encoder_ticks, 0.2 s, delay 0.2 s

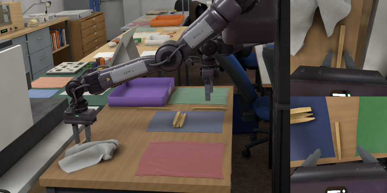R joints -45 24 -22 139 15 -89 20, 204 -166 73, 0 0 -100, -5 -100 0, 110. L joints 47 0 2 29 3 -76 81, 653 234 16, 0 -1 -100, 100 -9 0, 34. Torso joints 838. Base. Camera 94 1630 618, 21 -93 -29, -98 -20 -7
1538,2316,1798,3625,2213,1035,2276,110,2587,2049,2067,2379,2086,1181,2965,34,838,0,0,2048

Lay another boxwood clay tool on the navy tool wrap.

1533,2301,1801,3591,2214,1068,2262,41,2592,2048,2059,2373,2089,1182,2967,34,838,0,0,2048
